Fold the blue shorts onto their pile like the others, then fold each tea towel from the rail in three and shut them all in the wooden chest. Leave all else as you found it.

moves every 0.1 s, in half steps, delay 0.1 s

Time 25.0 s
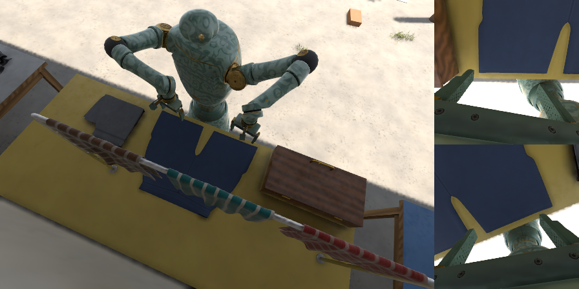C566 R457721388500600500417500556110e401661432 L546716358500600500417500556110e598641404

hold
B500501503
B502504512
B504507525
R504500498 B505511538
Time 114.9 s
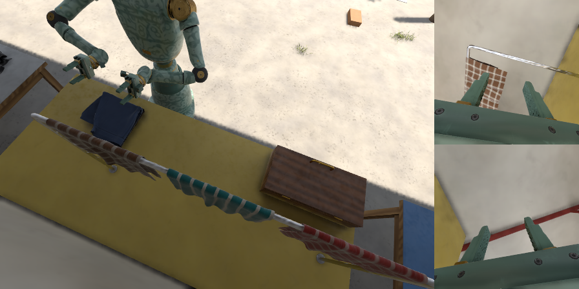C566 R334696418464475410510403523061e298689508 L400696391464474410491597476061e491716452

B503527500
B504531500
B504534501
B505538501
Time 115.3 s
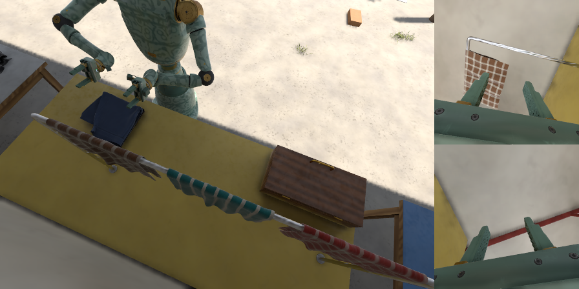C566 R343696413464474410510403524061e308689503 L409696386464474410491597476061e501716446

B505541500
B506544500
B506548500
B506551500
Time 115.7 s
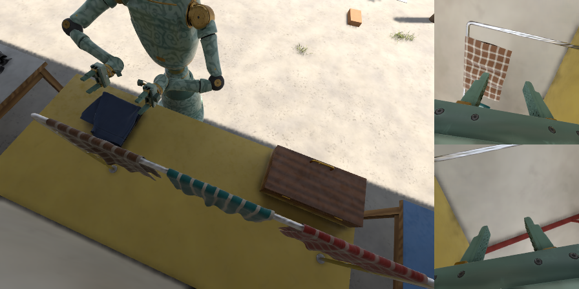C566 R358696404464474410510403524061e323689494 L424696378464474410491597476061e516716438

B506553500
B507555501
B507559501
B508561500
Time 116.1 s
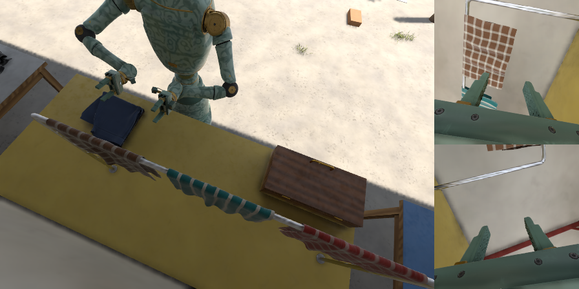C566 R378695394464474410510403524061e342689484 L444695367464474410491597476061e535716428

B508563500
B508565500
B508567500
B509569500
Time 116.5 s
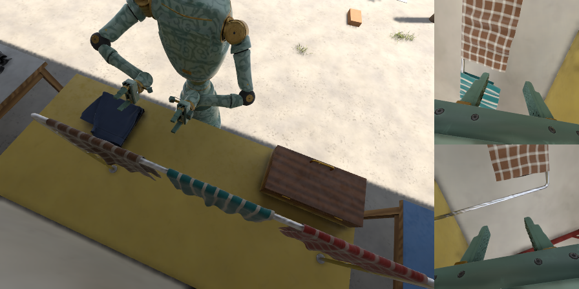C566 R401696381464474410510403524061e365689471 L467696354464474410491597476061e558716415

B509570501
B509571501
B509571500
B509572500
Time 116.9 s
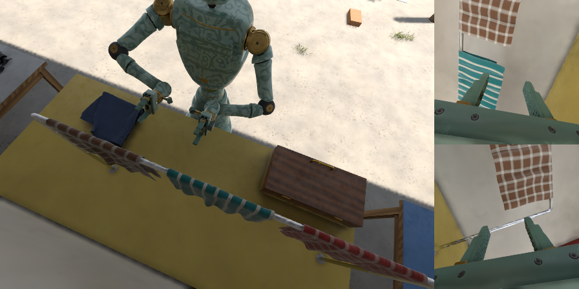C566 R427696366464475410510403523061e391689456 L493696340464474410491597476061e584716401

B509573500
B509573501
B509573501
B509573501
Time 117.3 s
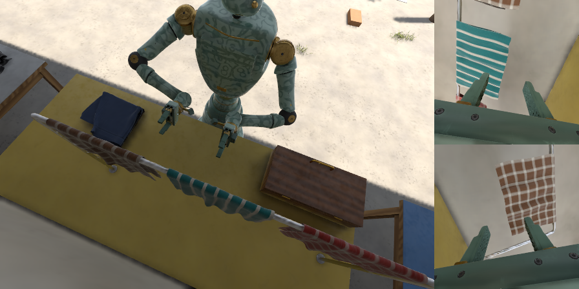C566 R453696351464474410510403524061e417689441 L520696325464474410491597476061e611716386

B509573500
B509572500
B508571500
B508570500
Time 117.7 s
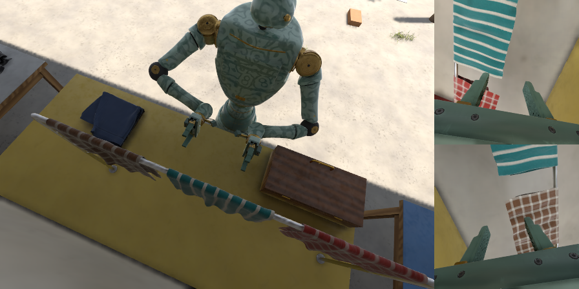C566 R480696336464474410510403524061e444689426 L547696310464474410491597476061e638716371

B508569500
B509568501
B508566501
B508564500
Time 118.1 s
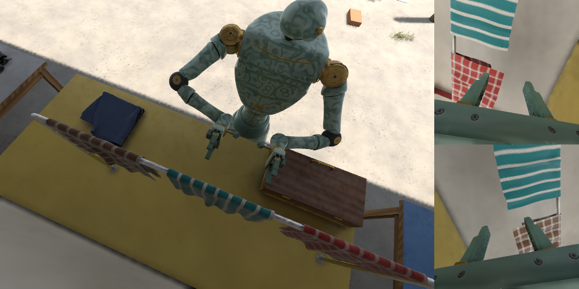C566 R506696322464474410510403524061e470689412 L573696296464474410491597476061e664716357

B508562500
B508559500
B507557501
B506554500
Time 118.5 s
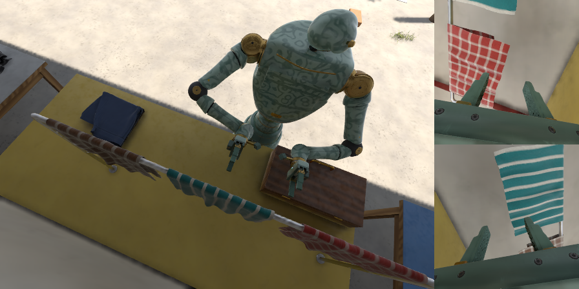C566 R527695311464474410510403524061e493689399 L593695285464474410491597476061e687716345

B506552500
B506549500
B506545501
B505542501
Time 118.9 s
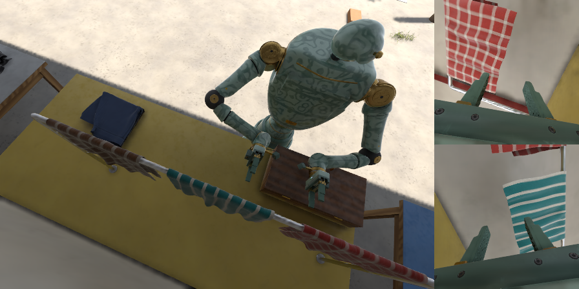C566 R549695299465474410510403524061e512689389 L616696273465474410491597476061e706716334

B505539500
B505536500
B504533500
B503529500
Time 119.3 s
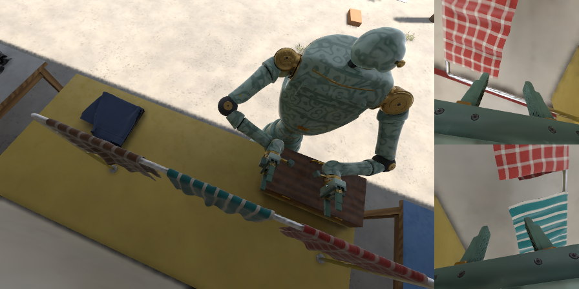C566 R564695291465474410510403524061e527689381 L630695265465474410491597476061e721716326

B503524500
B503521500
B502517500
B502513500
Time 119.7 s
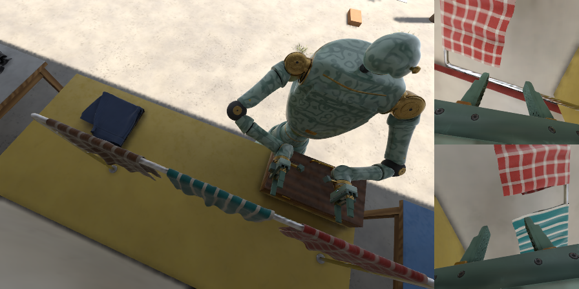C566 R573695286465474410510403524061e537689375 L640695260465474410491597476061e730716321

B501509500
B501505500
hold
hold
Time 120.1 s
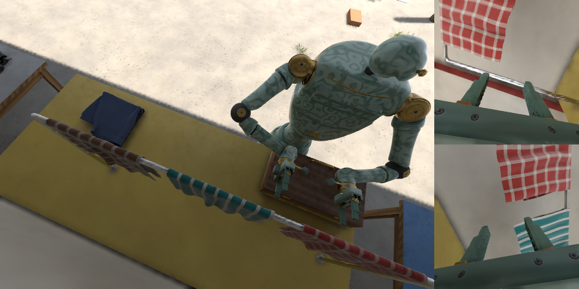C566 R577696284465474410510403524061e540690374 L643696258465474410491597476061e734716319

hold
hold
hold
R500500496496500502500 L498498496496500502500
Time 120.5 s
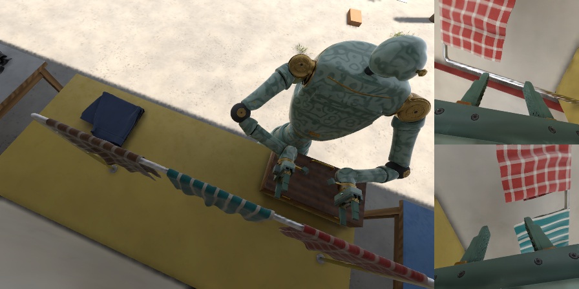C566 R577696283465474410510403524061e540689373 L643696258465474410491597476061e734716319

R500500491495500502500 L495498493495500502500
R501500482491500504500 L492496486491500504500
R500498476485500505500 L489494481485500506500
R500498470481500506500 L486494473481500506500
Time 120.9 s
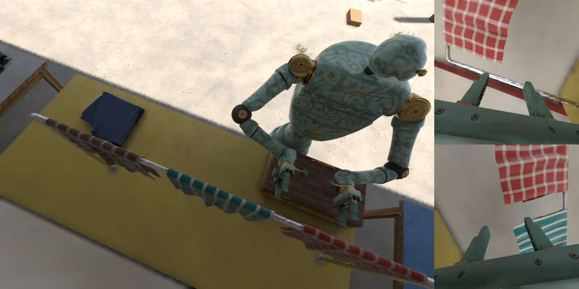C566 R577695281465469412512405529061e542690372 L642695255465469411489595471061e732716318

R500498465482500508500 L484494470481502506500
R499496463482500508500 L483494466479502507500
R498494461479500507500 L483492466480500509500
R496494460479500507500 L482492464480500509500
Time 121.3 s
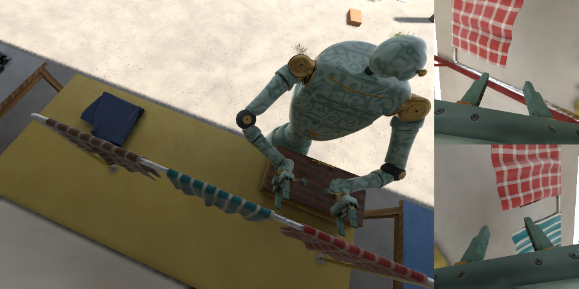C566 R576695273467455417517411542061e547692367 L639694249467454417483589457061e727716316

R496494460479500507500e537504466 L481492462480500509500
R495492459482500508500 L479492463481500506500
R493488455484500507500 L478488461483500505500
R490484454485500505500 L479480457485500506500
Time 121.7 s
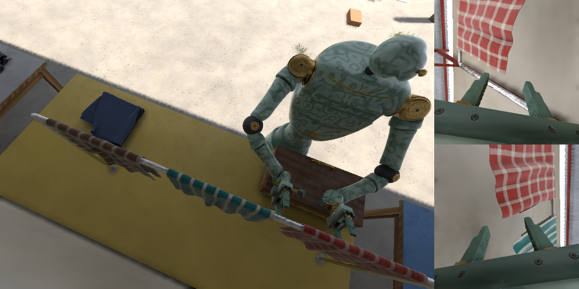C566 R575694264470441425522419554061e555694360 L635692241470441425479581445061e717714313

R490478454485500505500 L478474455485500506500
R491476456487500506500 L480472459487500506500
R492476462489500505500 L481474462489500505500
R493480470491502504500 L485480472491500504500
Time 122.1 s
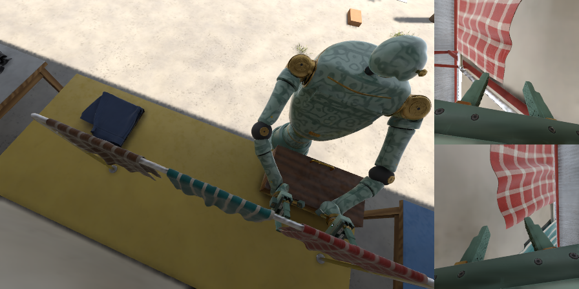C566 R573689254473432432525426563061e564694353 L630687231473432431475574437061e705709309

R496486480495502502500 L489486481494500501500
R498492490 L496492491
L499494498498500501500
hold
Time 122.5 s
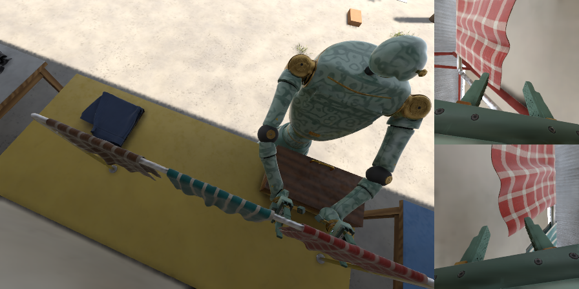C566 R572687251474429434527429565061e571693349 L628685228474429434474571434061e697705307

hold
hold
hold
R500488500 L501486502
R497478499 L501474502
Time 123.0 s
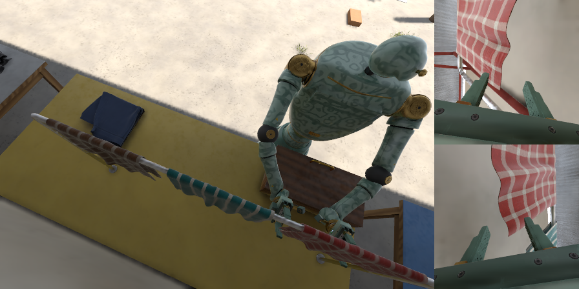C566 R572687251474430434527429565061e571693349 L628685228474429435474570434061e697705308

R497474499 L503466501
R497476499 L503466501
R497474497 L503464501
R497476497 L501466502
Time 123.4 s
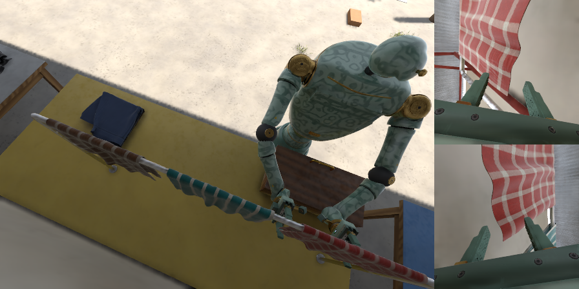C566 R572683250474430434527429565061e568691349 L629679228474429434474570434061e700704306

R500484500 L501478502
hold
hold
hold
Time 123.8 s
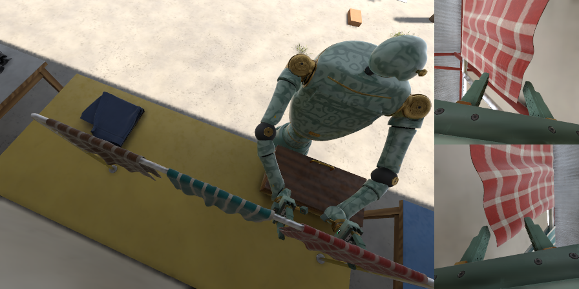C566 R571679250474430434527429565061e567689349 L629675228474429435474570434061e701703305

hold
R501500502500498500489 L501500502500500500489
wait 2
R500498500
R500498500498500501490 L500498500500500500490
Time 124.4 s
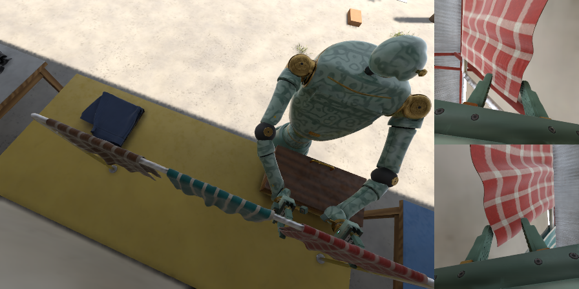C566 R571680250474430434526429565050e567689349 L629675228474429435474570434050e701703305

hold
hold
hold
R499498503500502500490 L501498502500500500490
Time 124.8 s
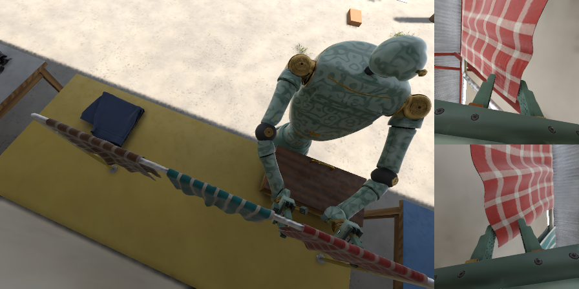C566 R571679250474429434526430566040e567689349 L629675228474429434474570434040e701703305

hold
hold
hold
R501500502500500500490 L501500502500500500490
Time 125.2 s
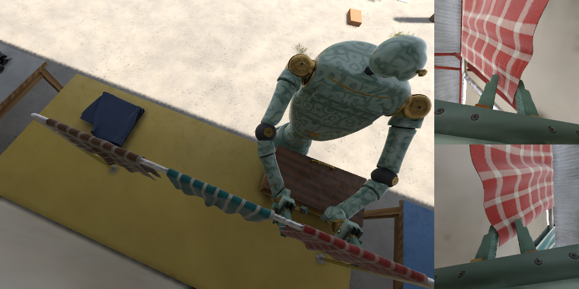C566 R571679250474429435527430566030e567689349 L629675228474429434474571434030e701703305

hold
hold
hold
hold
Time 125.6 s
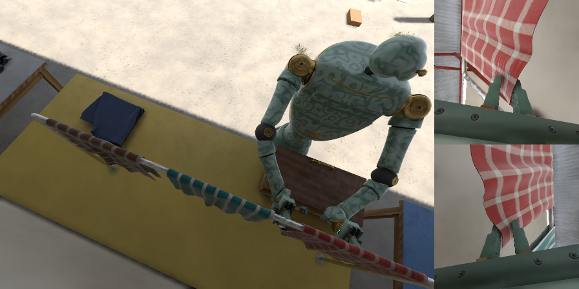C566 R571680250474429434527429566020e567689349 L629675228474429434474571434020e701703305

hold
hold
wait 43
R500498500500500500490 L501498502500500500490
hold
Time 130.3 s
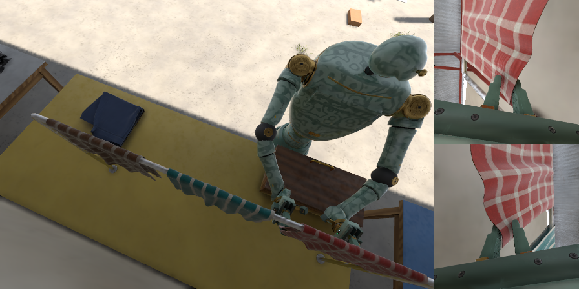C566 R571680250474429434527429566020e567689349 L629675228474429434474571434020e701703305

hold
hold
R501498502
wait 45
R501498502500500500495 L498498501500500500495
R501500502500500500495 L498498501500500500495
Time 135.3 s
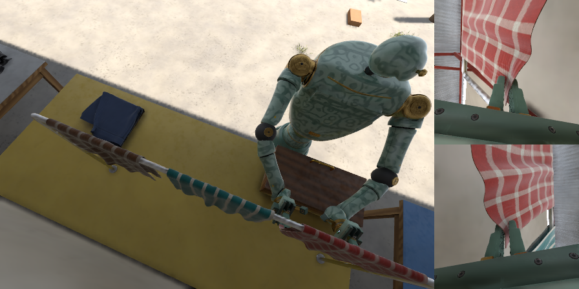C566 R571679250474429434527429566010e567689349 L629675228474429434474571434009e702703305

L501498502
hold
hold
hold
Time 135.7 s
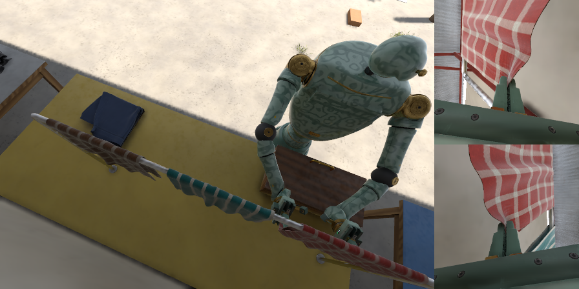C566 R571680250474429434527429566002e567689349 L629675228474429434474571434002e702703305

hold
hold
hold
hold
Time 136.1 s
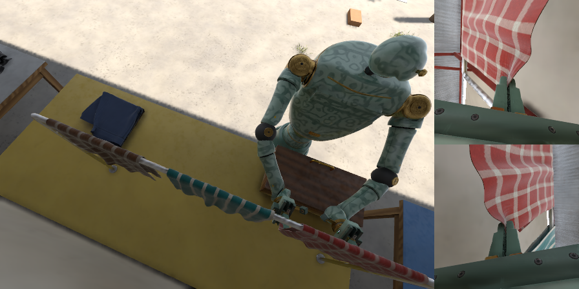C566 R571680250474429434527429566002e567689349 L629675228474429434474571434002e702703305

hold
hold
hold
hold
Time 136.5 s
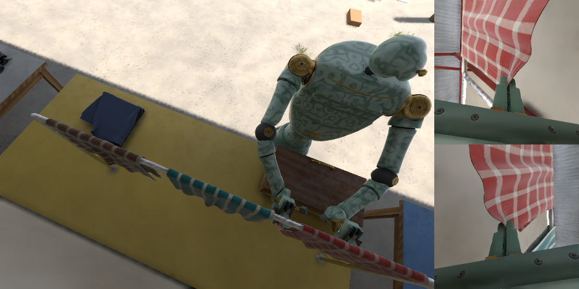C566 R571680250474429434527429566002e567689349 L629675228474429434474571434002e702703305

hold
hold
hold
hold
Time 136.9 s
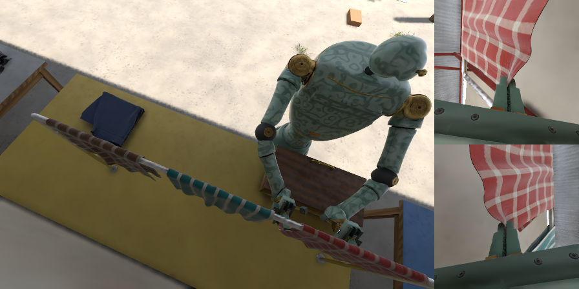C566 R571680250474429434527429566002e567689349 L629675228474429434474571434002e702703305

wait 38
R503490507502500499500e486488502 L503494507
R505482517 L507490516502500499500
R509472529504500498500 L512482527505500498500
R513466538505498498500 L515474535505500498500e548506499
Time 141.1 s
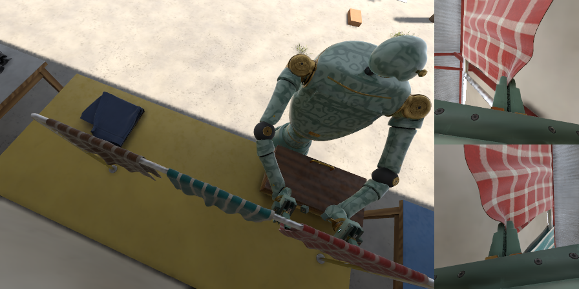C566 R572678251473430434526429565002e564688350 L629674229474430434474571435002e704704305

R517454547505498498500 L517466543505500498500e550504500
R518448551507500497500 L518462547507500497500
R518444551507500497500 L521456548507500497500
R518442551505500498500 L521454548507500497500
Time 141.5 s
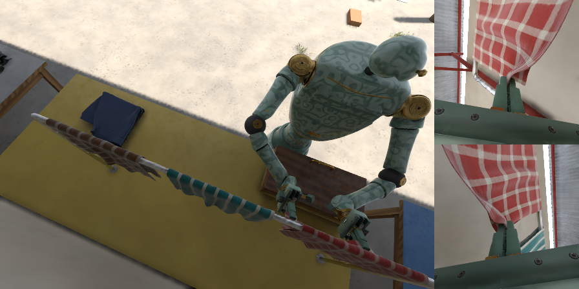C566 R575670260472434430524425561002e553683356 L633668237472434430476575439002e714705306

R517442549508500499500e466468522 L518452547507500497500
R518442547510500498500e468464521 L518452545510500498500
R518442547511500495500e473468518 L518448545512500497500
R518442547513500494500e477472517 L518444545513500494500
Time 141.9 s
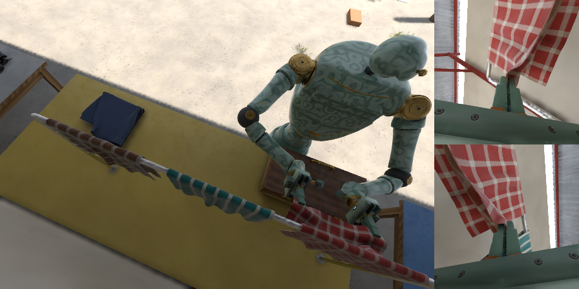C566 R578658270471440426523420556002e545677361 L637658247471439426478580444002e721706307

R518440545513500494500e479472516 L519440544513500494500
R517440543514500496500e483472512 L519438542514498496500
R516438541513500494500e488472508 L515438539515498495500e494480485
R514438537515500494500e491470504 L514436536516500493500e487474482
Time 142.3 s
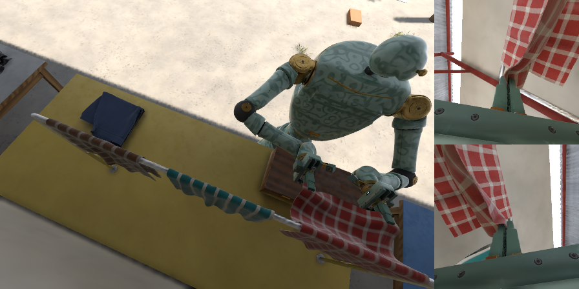C566 R582646279468448420519414548002e541671364 L641646256469448420481586452002e724704305

R514436531516500493500 L514432531516500493500e478470479
R511436526517500495500 L510434526517500495500e464470479
R510432522518500492500 L507432521519500494500
R506432519518500492500 L506434519521500493500
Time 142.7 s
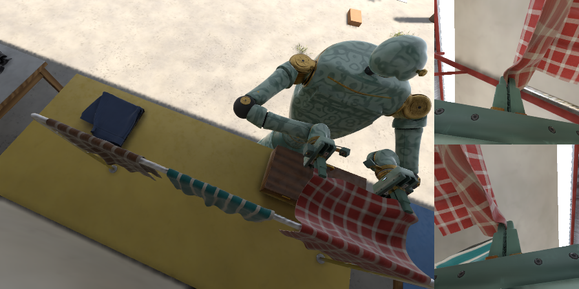C566 R585635285466458416515409539002e540664364 L643635262467458416485591461002e719698301

R507438516518500492500 L505438517519500494500
R506446513517500495500 L504444514516500493500
R504456509514500496500e508466492 L501456508513500494500
R502470505507500497500e507474495 L502470504510500498500
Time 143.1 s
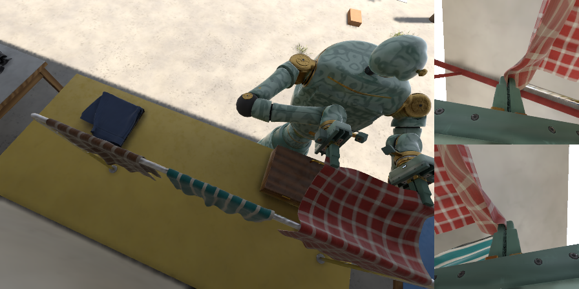C566 R586620289464473410510404525002e542657362 L644620266465473410490596475002e707690297

R501484502e502484499 L501484502
Re500496500
R500498500500500500500
hold
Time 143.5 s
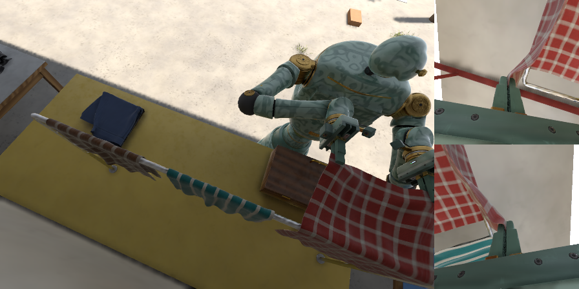C566 R586616289464477410509403521002e543653361 L644616266464478409491597479002e702687297

hold
hold
hold
hold
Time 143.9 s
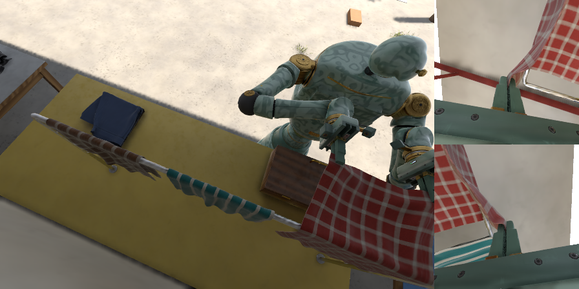C566 R586616289464477410509403521002e543653361 L644616266464477409491597479002e702687297

hold
hold
hold
B499500500
B490500500
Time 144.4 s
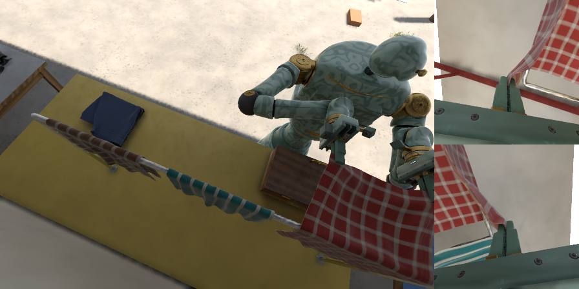C566 R586616289464477410509403521002e543653361 L644616266464477409491597479002e702687297

B475500500
R502496510500500500500 B459500500
R505492517 B448500500
B443500500
